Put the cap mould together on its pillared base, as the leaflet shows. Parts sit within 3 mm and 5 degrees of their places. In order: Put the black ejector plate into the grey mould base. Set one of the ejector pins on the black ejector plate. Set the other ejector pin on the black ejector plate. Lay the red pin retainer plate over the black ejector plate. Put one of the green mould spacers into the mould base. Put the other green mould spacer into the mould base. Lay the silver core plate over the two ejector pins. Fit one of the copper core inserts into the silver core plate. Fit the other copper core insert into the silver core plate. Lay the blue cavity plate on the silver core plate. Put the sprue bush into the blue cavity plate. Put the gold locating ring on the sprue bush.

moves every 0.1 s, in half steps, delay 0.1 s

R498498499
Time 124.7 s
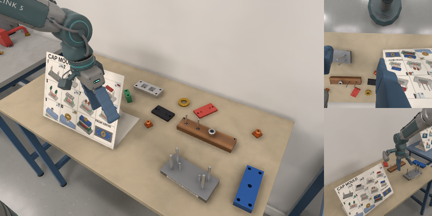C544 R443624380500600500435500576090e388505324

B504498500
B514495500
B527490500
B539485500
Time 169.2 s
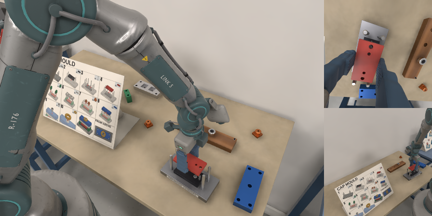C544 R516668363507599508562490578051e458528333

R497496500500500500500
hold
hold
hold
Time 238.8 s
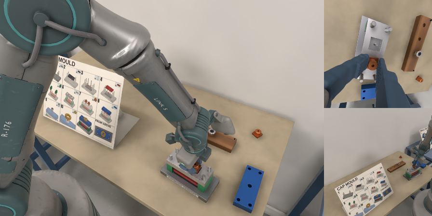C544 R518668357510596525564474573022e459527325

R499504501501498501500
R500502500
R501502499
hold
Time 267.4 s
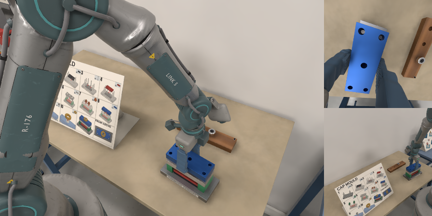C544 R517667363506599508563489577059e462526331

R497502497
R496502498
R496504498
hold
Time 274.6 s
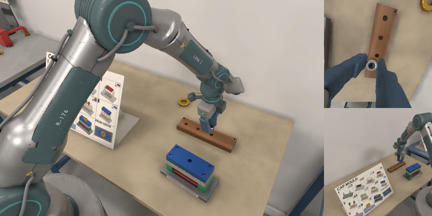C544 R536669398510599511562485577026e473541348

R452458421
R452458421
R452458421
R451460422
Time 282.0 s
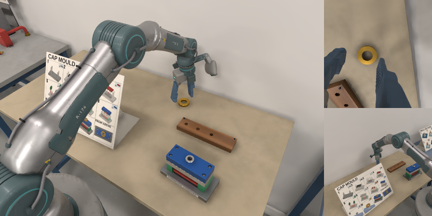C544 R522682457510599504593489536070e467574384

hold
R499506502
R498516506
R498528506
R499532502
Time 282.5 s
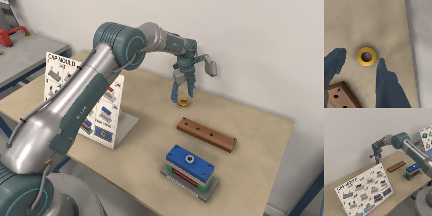C544 R522684458510599504593489536070e467576384

R498526499
R499518497
R497508497
R496502494
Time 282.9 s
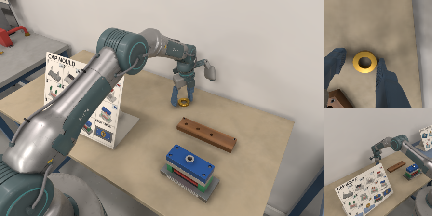C544 R522690458510599504593489536070e468581386

hold
hold
hold
R499496497500500500460
R499496497500500500460
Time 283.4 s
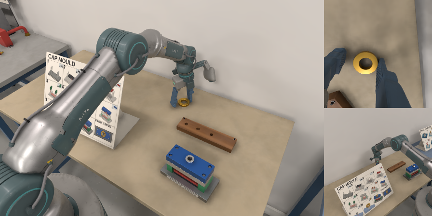C544 R521691458510599504593489536070e468581386

R499496497500500500460
hold
R501498498500500500460
R501498498502500501490
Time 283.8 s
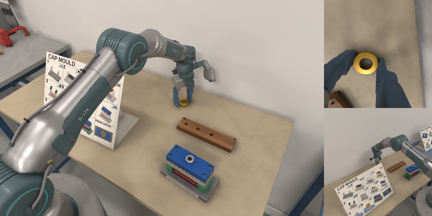C544 R521691458510599503593489536053e468581386

R499498496502500501490
R499498496500500500490
hold
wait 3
R499488497
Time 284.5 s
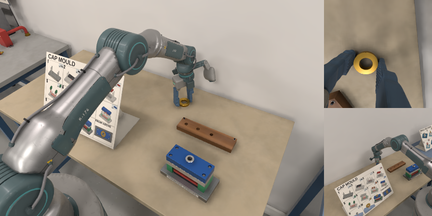C544 R521691458510599504593489536053e468581386

R500478494
R499460477500496500500
R497452453500490500500
R495450427500488500500
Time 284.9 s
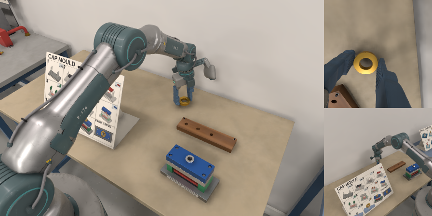C544 R521686455510599504592489538053e467576384

R493454408499486502500
R493458401499486502500
R495462398499486502500
R494464398499484502500
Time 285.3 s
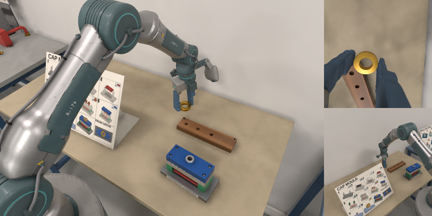C544 R520677436510599506587489547053e466557374

R492464398497484501500
R494464397497486501500
R494464398499486502500
R494464398499486502500
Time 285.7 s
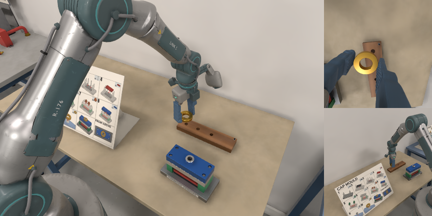C544 R519670414509599507581489557053e465543360

R493462400497486501500
R493462401497484501500
R494464399499484502500
R495466399499486502500
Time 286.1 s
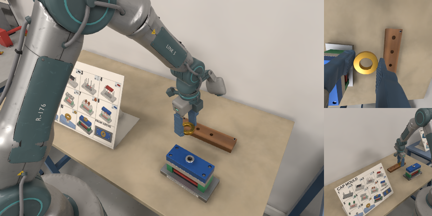C544 R517663392508599508574489566053e461531346

R495466400498486499500
R493468401498486499500
R493476407499486501500
R495496431499490501500
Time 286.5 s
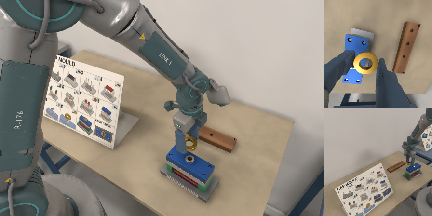C544 R516656370508599509566488574053e456523332

R496514459497494500500
R499514484497496500500
hold
hold
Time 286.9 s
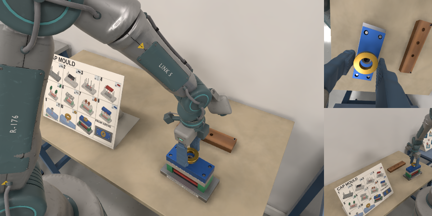C544 R516658363507599508563489577053e456522328

hold
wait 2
R496498501
hold
hold
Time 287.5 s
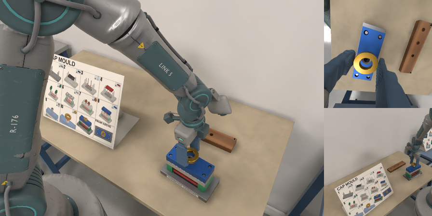C544 R516658363507599508563489577053e456522328

hold
R500498500
R500502500
R499506499
R497506500
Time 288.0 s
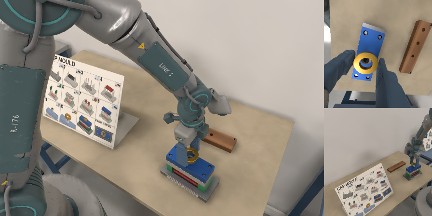C544 R516659363507599508563489577053e457522328

R497506500
R497504500
R499504499
R499504499
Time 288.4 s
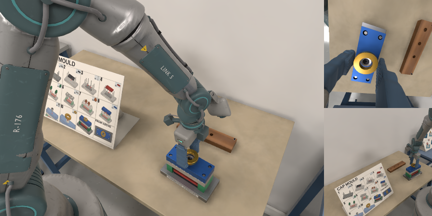C544 R516661363507599508563489577053e458523329

R497504500
R497506500
R497506500
R497504500
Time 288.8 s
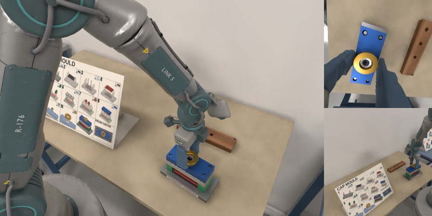C544 R516663363507599508563489577053e459524330

R497502500
R499502499
hold
hold
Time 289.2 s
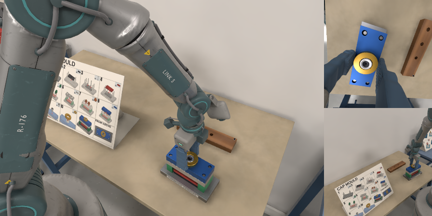C544 R516664363507599508563489577053e460525330

R497498500
hold
hold
R497500500500500500513
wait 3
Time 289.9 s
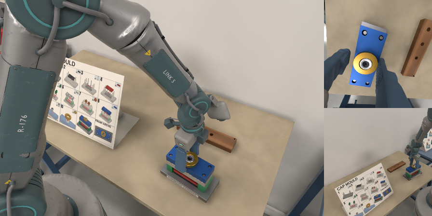C544 R516665363507599508563489577066e460525330

R500496500
hold
R500486503
R499470501
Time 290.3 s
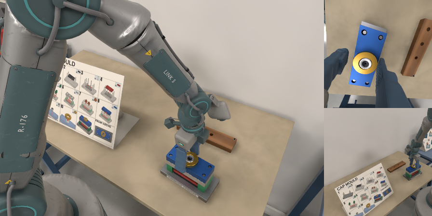C544 R516664363507599508563490577066e461525330

R497446500
R499428499
R499426499
R497442500
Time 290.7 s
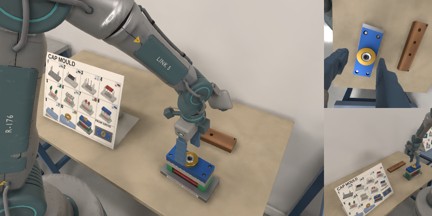C544 R516652363507599508563489577066e454521327

R499464501
R499484501
hold
R499498499
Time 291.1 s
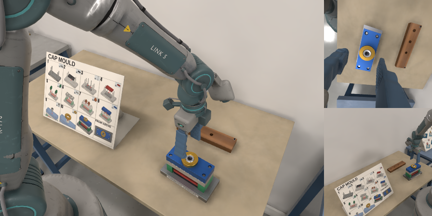C544 R516646363507599508563489577066e449518324

hold
hold
hold
hold
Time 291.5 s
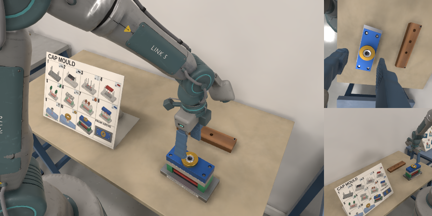C544 R516646363507599508563489577066e449518324

hold
hold
hold
hold
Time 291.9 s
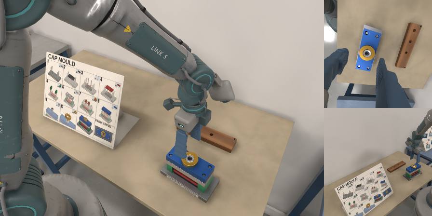C544 R516646363507599508563489577066e449518324

done
